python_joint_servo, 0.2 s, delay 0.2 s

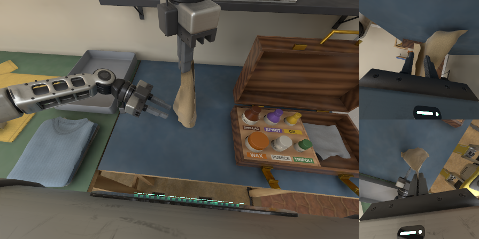R joints 140 2 -125 96 -36 65 121, 377 18 287, 0 0 -100, -84 -54 0, 2. L joints 53 53 -79 99 134 -50 -88, 383 77 95, -14 -89 -44, 99 -15 0, 27. Torso joints 427. Base. Head 5 58. Camera 109 6 486, 53 5 -85, 9 -100 0
right.servo_j([2.445, 0.042, -2.186, 1.672, -0.634, 1.136, 2.110])
right.gripper.move(0.002)
left.servo_j([0.932, 0.931, -1.376, 1.721, 2.336, -0.872, -1.533])
left.gripper.move(0.027)
torso.move(0.427)
base.move(0.000, 0.000, 0.000)
head.move(0.087, 1.011)

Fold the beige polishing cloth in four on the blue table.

right.servo_j([2.447, 0.043, -2.185, 1.671, -0.632, 1.139, 2.110])
right.gripper.move(0.000)
left.servo_j([0.963, 0.867, -1.444, 1.710, 2.291, -0.839, -1.505])
torso.move(0.426)
